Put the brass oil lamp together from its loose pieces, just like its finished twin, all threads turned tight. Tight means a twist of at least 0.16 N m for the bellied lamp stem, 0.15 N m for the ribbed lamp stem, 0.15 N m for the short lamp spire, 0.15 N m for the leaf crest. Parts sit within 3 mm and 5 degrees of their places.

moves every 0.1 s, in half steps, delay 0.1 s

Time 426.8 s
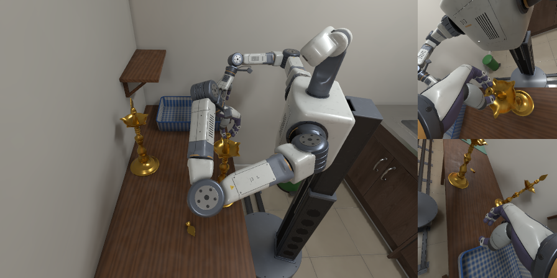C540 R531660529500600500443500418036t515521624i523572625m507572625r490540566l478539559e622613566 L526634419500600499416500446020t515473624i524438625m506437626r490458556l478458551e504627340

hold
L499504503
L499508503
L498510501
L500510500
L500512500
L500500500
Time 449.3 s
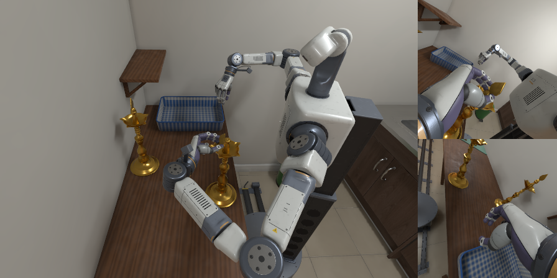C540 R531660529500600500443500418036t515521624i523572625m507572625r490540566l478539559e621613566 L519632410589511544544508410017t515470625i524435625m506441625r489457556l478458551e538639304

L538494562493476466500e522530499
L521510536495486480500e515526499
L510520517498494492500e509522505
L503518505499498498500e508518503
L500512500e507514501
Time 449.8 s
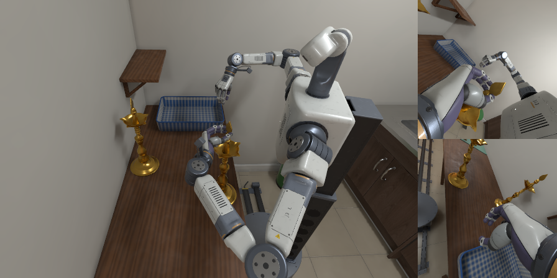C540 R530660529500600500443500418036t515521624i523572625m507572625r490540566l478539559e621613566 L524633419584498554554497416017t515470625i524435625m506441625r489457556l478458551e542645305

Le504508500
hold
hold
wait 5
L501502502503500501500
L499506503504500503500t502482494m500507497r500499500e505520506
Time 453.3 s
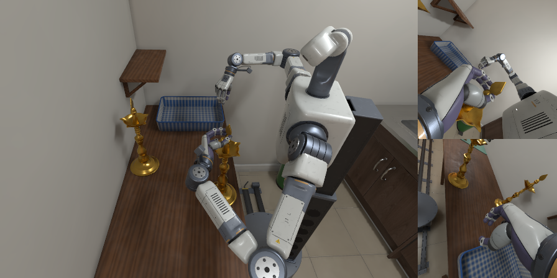C540 R531660529500600500443500418036t515521624i523572625m507572625r490540566l478539559e621613566 L524636419584494554554503416017t516469624i524435625m507440625r490457556l478458551e546659310

L498502501497500508500
L498502501494498507500
L500502500494498507500
L500502500494500505500
L498502501492500502500
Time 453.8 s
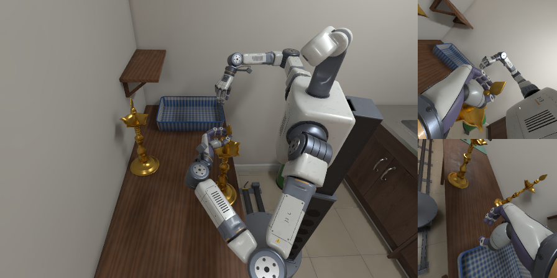C540 R530660529500600500443500418036t515521624i523572625m507572625r490540566l478539559e621613566 L524636419584502555554504416017t516469625i524435625m507440625r490457556l478458551e545657309

L498502501491500500500
L497502499490500498500t498483494i500509498
L499502498491500495500
L500504500495500494500
L500504500497500493500
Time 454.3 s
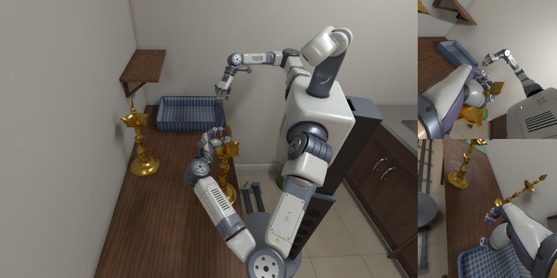C540 R530660529500600500443500418036t515521624i523572625m507572625r490540566l478539559e621613566 L524636419584504554554496416017t515469624i525435626m507440626r490457556l478458551e544654308

L498504501498500492500
L497504499504498494500
L499504498509500496500
L498504501509510500500
L498504505506520504500
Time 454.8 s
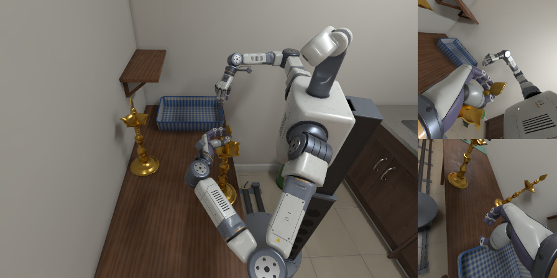C540 R531660529500600500443500418036t515521624i523572625m507572625r490540566l478539559e621613566 L524636419584498554554496416017t515469624i525435626m507440626r490457556l478458551e544657310

L496502506504528503500
L497502508503534501500
L497504508501538502500
L497504508500536500500
L497502508500532500500
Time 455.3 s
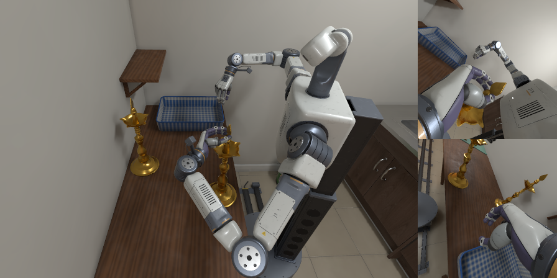C540 R530660529500600500443500418036t515521624i523572625m507572625r490540566l478539559e621613566 L524636420595498532532499405017t515470624i525435626m507440625r490457556l478458551e535661320

L499502507500526500500
L497498504500516500500
L498494501
hold
hold
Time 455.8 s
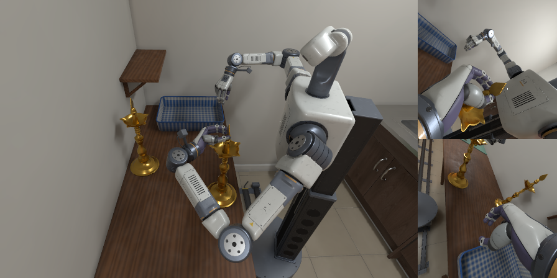C540 R530660529500600500443500418036t515521624i523572625m507572625r490540566l478539559e621613566 L524635420599498514514498401017t513469624i525436626m507440626r490457556l478458551e528663328

Lt503483495i498507498m499509496
hold
hold
L500496500t504483495
L500494500
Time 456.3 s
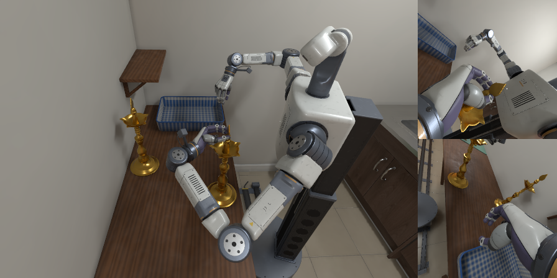C540 R530660529500600500443500418036t515521624i523572625m507572625r490540566l478539559e621613566 L524635420599498514514499401016t512469624i524436626m506440626r490457556l478458551e528663328

hold
hold
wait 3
L502500499500496500500t504483495i499508497
L502500499500490500500
L500498496500480500500
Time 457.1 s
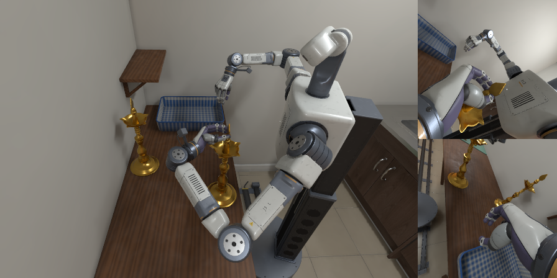C540 R530660529500600500443500418036t515521624i523572625m507572625r490540566l478539559e621613566 L524634420599498515515499401017t514469624i524436625m506440625r490457556l478458551e529662327

L501498493500472500500
L501498493500468500500
L501498493500466500500
L501498493500466500500
L502500495500468500500
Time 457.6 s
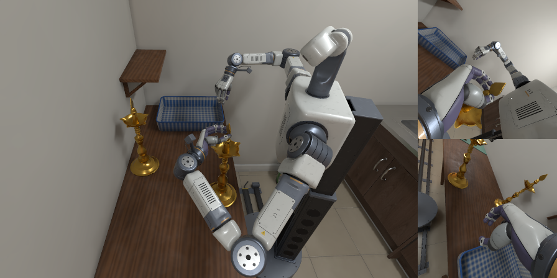C540 R530660529500600500443500418036t515521624i523572625m507572625r490540566l478539559e621613566 L524634420593498538538499407017t514469624i524436625m506440625r490457556l478458551e537660317

L503500496500476500500e531478463
L501498497500486500500
hold
L500500500500498500500t504483495
hold
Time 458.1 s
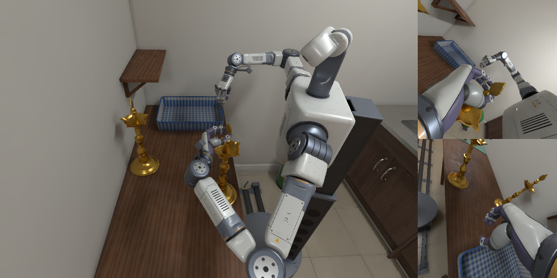C540 R530660529500600500443500418036t515521624i523572625m507572625r490540566l478539559e621613566 L524634419584499554554499416017t514469624i524436625m506440625r490457556l478458551e544656309

hold
hold
hold
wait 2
L502504504
L502508504
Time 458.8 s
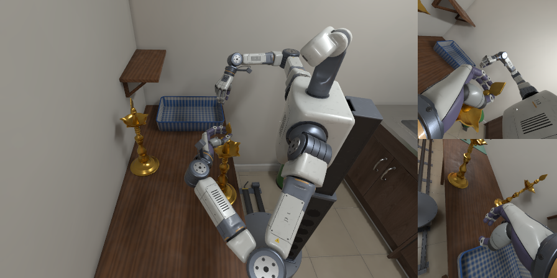C540 R530660529500600500443500418036t515521624i523572625m507572625r490540566l478539559e621613566 L524634420584499554554499416017t515470624i524436625m506440625r490457556l478458551e545656309

L501510502503500501500
L500510500
L500508500500500500500
L500508500
L500500500500500500500
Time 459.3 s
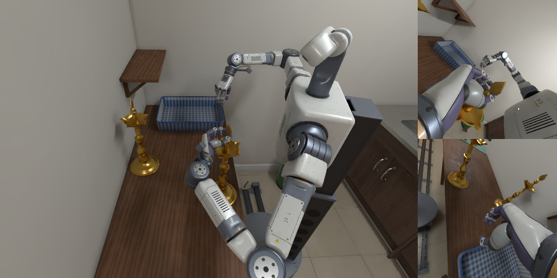C540 R530660529500600500443500418036t515521624i523572625m507572625r490540566l478539559e621613566 L524636420584498554554500416017t517469624i524435625m506440625r490457556l478458551e545658310

hold
hold
hold
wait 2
L500500500496500500500
L500502500493500499500t501483495
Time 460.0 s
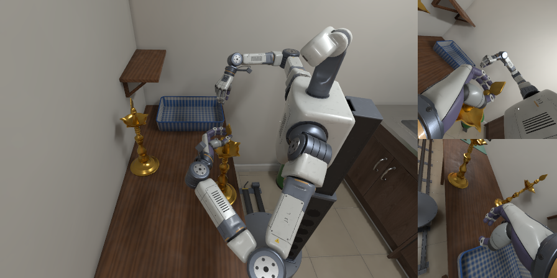C540 R530660529500600500443500418036t515521624i523572625m507572625r490540566l478539559e621613566 L524636420584499554554499416017t516469624i524435625m506440625r490457556l478458551e545657309

L500502500492500497500
L500504500495500494500
L500504500498500492500
L499504498504500494500
L499504498507500497500
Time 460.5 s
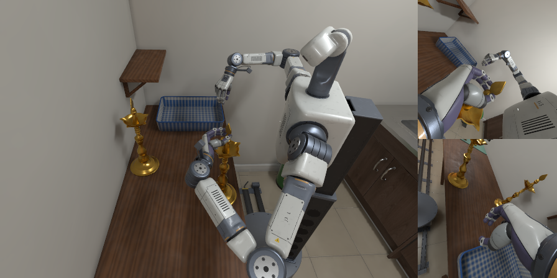C540 R530660529500600500443500418036t515521624i523572625m507572625r490540566l478539559e621613566 L524636420584496554554494416017t517469624i524435625m506440625r490457556l478458551e545656309

L502504499508500498500t499483495
L502504499509500500500
L500504500510500502500
L500502500508500503500
L500502500505500506500
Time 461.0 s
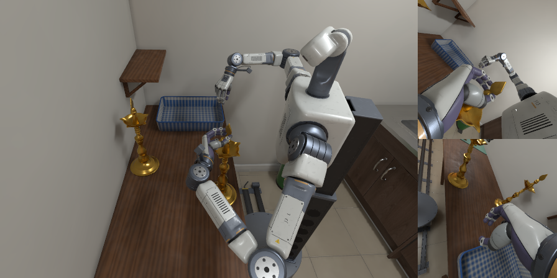C540 R530660529500600500443500418036t515521624i523572625m507572625r490540566l478539559e621613566 L524636420584493554554500416017t517469625i524435625m506440625r490457556l478458551e546660310

L500502500503500507500
L500502500502500508500
L498502501500500509500
L498502501498500510500t498483494i499509498
L498502501494498507500
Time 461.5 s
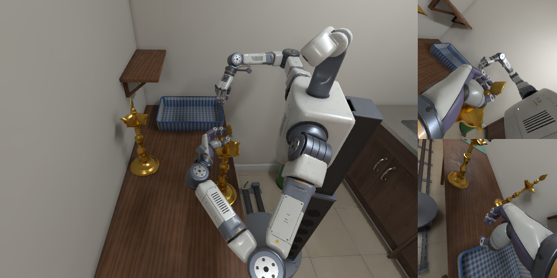C540 R530660529500600500443500418036t515521624i523572625m507572625r490540566l478539559e621613566 L524636420584498554554506416017t517469625i524435625m506441625r490457556l478458551e546660311

R498500501 L500502500494498505500
L498502501493500503500
L497502499492500502500
L497502499491500500500
L500502500493500499500
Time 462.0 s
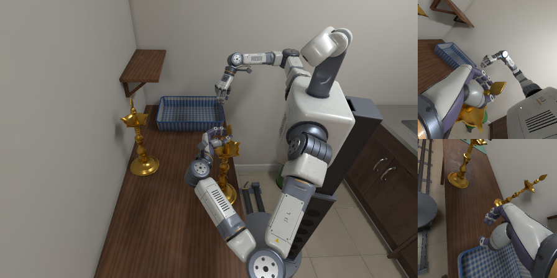C540 R530660529500600500443500418036t515521624i523572625m507572625r490540566l478539559e621613566 L524636420584504554554501416017t516469624i525435626m506440625r490457556l478458551e545657309

L500504500494500496500
L497504499495500494500t498483495
L497504499496500491500
L499504498498500492500
L499504498502500495500
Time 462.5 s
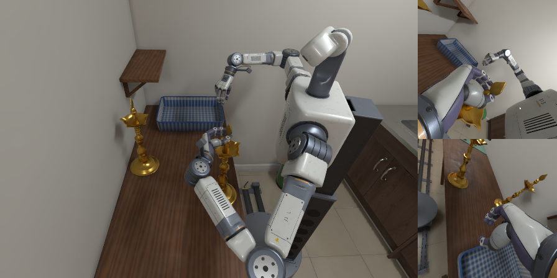C540 R530660529500600500443500418036t515521624i523572625m507572625r490540566l478539559e621613566 L524636420584501554554495416017t515469624i525435626m506440625r490457556l478458551e544656309

L499504498507500497500
L498504501509510500500
L499504503508520503500
L498504505504528503500
L497504508501534502500
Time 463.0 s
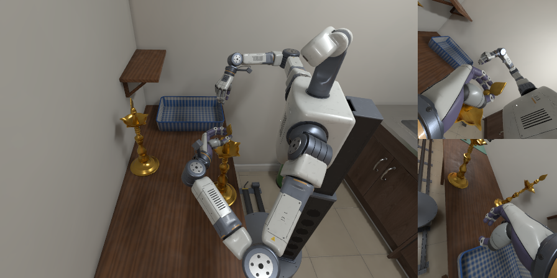C540 R530660529500600500443500418036t515521624i523572625m507572625r490540566l478539559e621613566 L524636420590498544544499410017t515469624i525435626m506440625r490457556l478458551e541660315

L497504508500536500500
L499504507500536500500
L498504505500532500500
L498502505500526500500
L499498503500516500500
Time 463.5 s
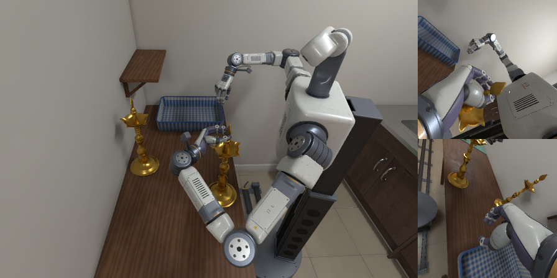C540 R530660529500600500443500418036t515521624i523572625m507572625r490540566l478539559e621613566 L525636421599498517517499401017t515470625i525436626m506440625r490457556l478458551e530664327

L498494501e486494509
L500496500501502502500e494492501
hold
hold
hold
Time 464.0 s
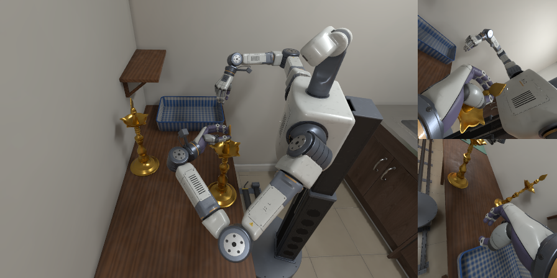C540 R530660529500600500443500418036t515521624i523572625m507572625r490540566l478539559e621613566 L525635421599499514514500401016t512469624i525436625m506440625r490457556l478458551e528663328

hold
L498498501
L500496500t503483495
L500496500
hold
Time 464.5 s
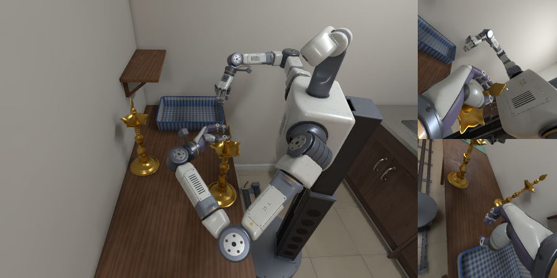C540 R530660529500600500443500418036t515521624i523572625m507572625r490540566l478539559e621613566 L525635421599499514514500401016t512469624i525436625m506440625r490457556l478458551e528663328

hold
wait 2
L500498500500496500500
L499498498500490500500t504483495
L500500496500482500500
L501500493500474500500
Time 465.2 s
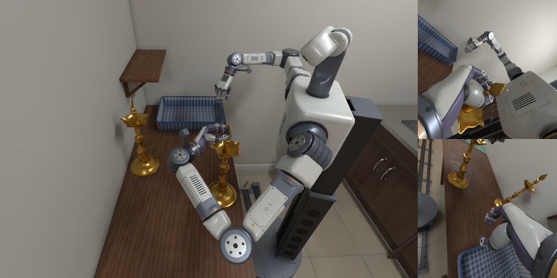C540 R530660529500600500443500418036t515521624i523572625m507572625r490540566l478539559e621613566 L524634421598499520520500402017t514470624i525436625m506440625r490457556l478458551e530662325

L501498493500468500500
L501498493500464500500
L502498495500464500500
L502500495500468500500
L503500496499478498500
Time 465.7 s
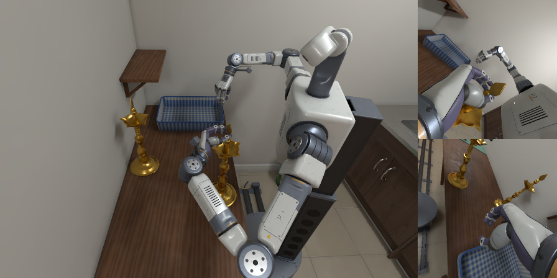C540 R530660529500600500443500418036t515521624i523572625m507572625r490540566l478539559e621613566 L524634420587499549549500413017t514470624i525436625m506440625r490457556l478458551e542659312

L501500497499486498500
hold
Lt504483495
hold
hold
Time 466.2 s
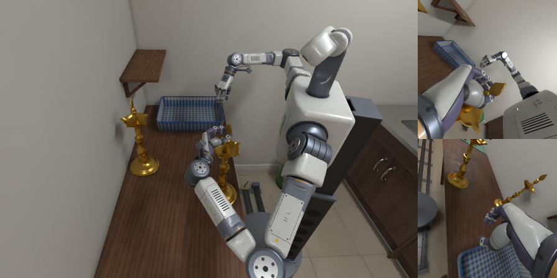C540 R530660529500600500443500418036t515521624i523572625m507572625r490540566l478539559e621613566 L524634420584499554554499416017t514470625i525436625m506440625r490457556l478458551e545657310

hold
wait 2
L499500498
L498500496499498498500
L497500493496498497500
L497502493495500498500
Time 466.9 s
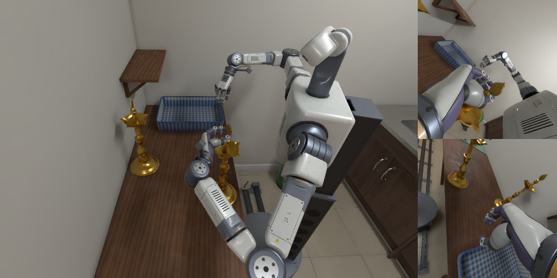C540 R530660529500600500443500418036t515521624i523572625m507572625r490540566l478539559e621613566 L524634419584498555555498416017t515470625i525436625m506440625r490457556l478458551e545657309

L496504495
L497508499
L500510500
L502510499
L500506500
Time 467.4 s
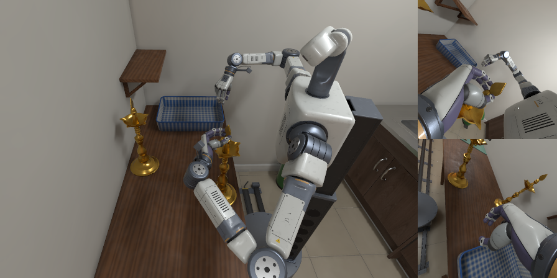C540 R530660529500600500443500418036t515521624i523572625m507572625r490540566l478539559e621613566 L523636419584499554554496416016t515470625i525436625m506441625r490457556l478458551e545656309

L500504500
hold
hold
hold
L499500503499510498500
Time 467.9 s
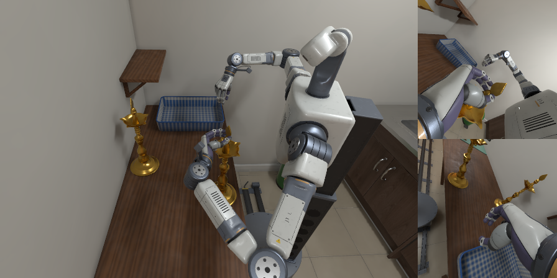C540 R530660529500600500443500418036t515521624i523572625m507572625r490540566l478539559e621613566 L523636419584499554554496416016t515470625i525437625m506441625r490457556l478458551e546657309

L498502505499520498500
L496502506500530500500
L497500508500534500500e449514546
L497500508500536500500
L497500508500536500500
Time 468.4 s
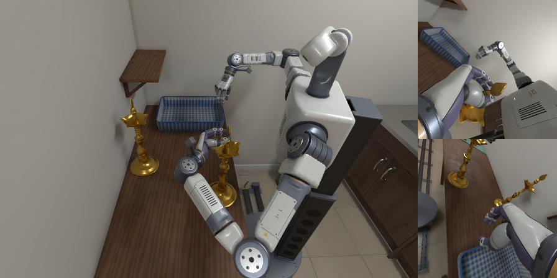C540 R530660529500600500443500418036t515521624i523572625m507572625r490540566l478539559e621613566 L523637419595499531531496405016t515470625i524437625m506441625r490457556l478458551e535660319

L497500508500530500500
L499500507500524500500
L500496504500514500500
L499492503
Lt503482494i498507498m500506498
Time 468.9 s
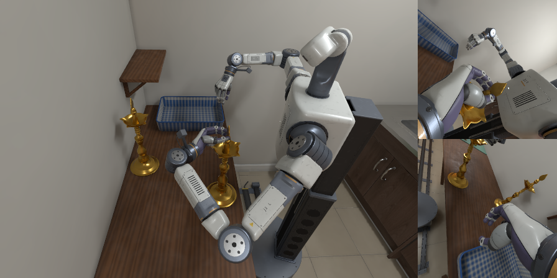C540 R530660529500600500443500418036t515521624i523572625m507572625r490540566l478539559e621613566 L523636420599499514514496401016t514470625i524437625m506442625r490457556l478458551e528662328

hold
hold
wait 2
L501500502
hold
hold
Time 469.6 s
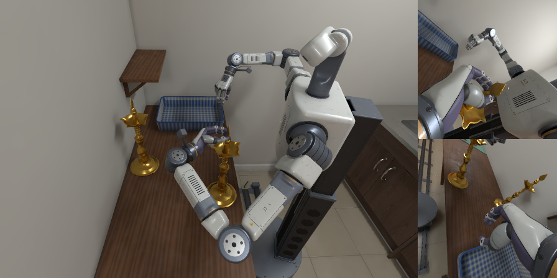C540 R530660529500600500443500418036t515521624i523572625m507572625r490540566l478539559e621613566 L523636420599499514514496401016t514470624i523437625m507442625r490457556l478458551e528662328

hold
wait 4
R498492486500502500500t500499500i500501500m500502500 L500500500t504487496i500505498m499504498
R498482468501506497500 Lt501496499i500501499m500501499
R496466440503510496500 Lt500501500i500499500m500499500
R494452412505514496500 L498498501t500503500i500497500m500497500
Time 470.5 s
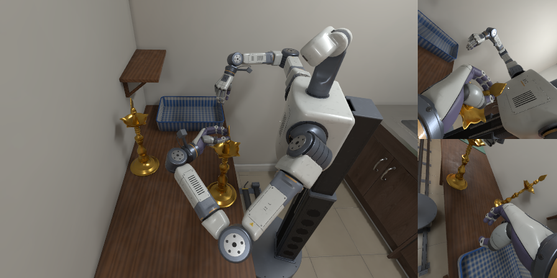C540 R530657523501600501440501420038t515520624i523573625m507574625r490540566l478539559e619612567 L523636420599499514514496401018t514472625i523436625m507441625r490457556l478458551e528662328

R491444396504516494500 L496498500t500505499i500494500m500493500
R490440390504518494500 L493498499t501517499i500482500m500480500r500500503l500501501
R492438389506520493500e416454495 L479498497t502531498i500473500m500470500r500502506l501502505
R492438389506520493500e405440487 L462500494t501524500m500474501r501504505l501502504
R489438388504518494500e399432477 L446512492499498503500t501513500m500485500r500502505l501501506
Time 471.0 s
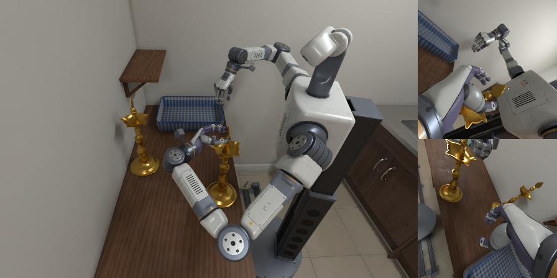C540 R528643498507600505429508430038t515520624i523573625m507574625r490540566l478539559e605606567 L520636419599499514514496401064t515494624i523414626m507416625r490458560l478460554e527662328

R489440388503518492500e395428465 L440528491497496508500t500501500r500499503
R491438387503520492500e395418450 L444558489496492515500t500499500r500499503l500500504
R492440389504520494500e401414436 L453586489496486524500r500500502l500500502
R492438389504520494500e409412424 L462608489494482529500
R492438389504520494500e418412410 L464616488493480532500r500501501
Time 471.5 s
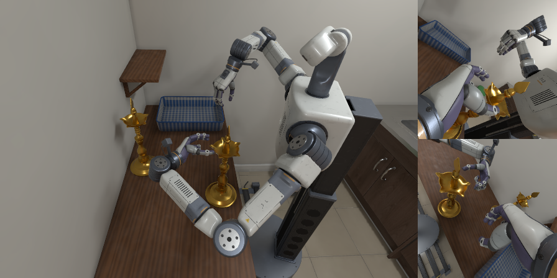C540 R526627469513599507419515443038t515520624i523573625m507574625r490540566l478539559e578585556 L506650417597512521522496403078t515500624i523407625m507407625r490459565l478461559e525661331

R492438389504518494500e429414401 L464618488494480534500
R492442389504518494500 L466618489494482534500
R492450389506518493500 L473618489494482534500
R492464389506518493500 L483614488493480532500
R491496392504518494500e459454384 L515604484494480534500
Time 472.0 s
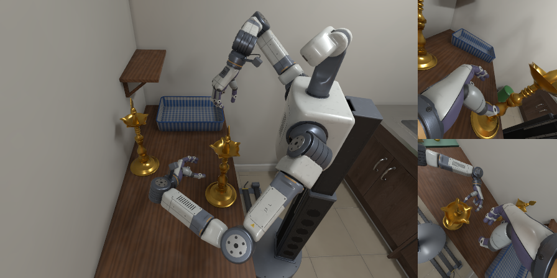C540 R524611437522597509412523460038t515520624i523573625m507574625r490540566l478539559e557561523 L497685415583542537541500409078t515500624i523407625m507407625r490460566l478461559e533667327

R492526398504518494500 L551592481494480534500
R495548418503514496500 L577578479495482531500e586494429
R497554442501510497500 L584568485495484527500
R498556472 L572556497495488518500
R499554494500502500500 L553544510498492510500
